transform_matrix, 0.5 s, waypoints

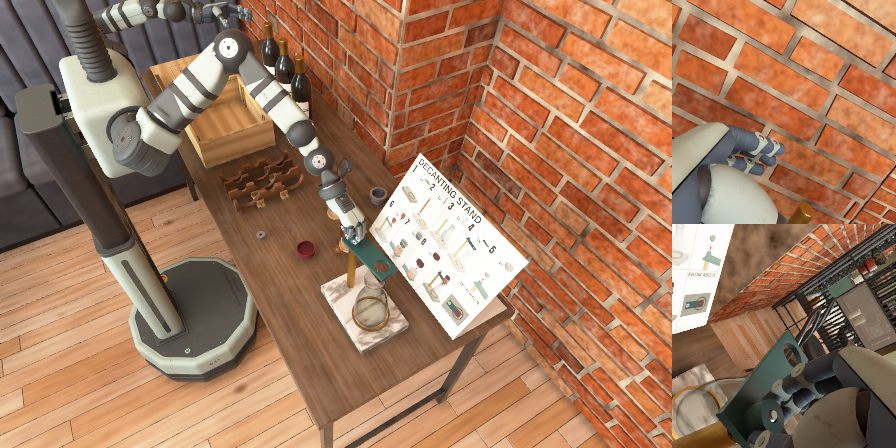R 436 -539 262, -2 -14 -99, 18 -97 14, 14, tips 13 22 104, 20 51 105, 5 47 105, -8 36 47. L 485 271 421, 44 -88 -18, -90 -44 -2, 81, tips 13 10 103, 18 -89 104, 3 -89 105, -11 -90 102. Base. Camera 82 -1080 1112, 31 54 -78, 87 -48 1
right matrix: 0.983 0.183 -0.024 0.436 0.177 -0.973 -0.145 -0.539 -0.050 0.138 -0.989 0.262; gripper: 0.014; thumb: 0.013 0.022 0.104; index: 0.020 0.051 0.105; middle: 0.005 0.047 0.105; ring: -0.008 0.036 0.047
left matrix: 0.064 -0.896 0.440 0.485 -0.168 -0.444 -0.880 0.271 0.984 -0.017 -0.179 0.421; gripper: 0.081; thumb: 0.013 0.010 0.103; index: 0.018 -0.089 0.104; middle: 0.003 -0.089 0.105; ring: -0.011 -0.090 0.102
base: 0.000 0.000 0.000

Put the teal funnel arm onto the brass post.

right matrix: 0.983 0.182 -0.024 0.436 0.177 -0.973 -0.147 -0.539 -0.050 0.140 -0.989 0.249; gripper: 0.000; thumb: 0.015 0.039 0.099; index: 0.017 0.036 0.100; middle: 0.005 0.043 0.104
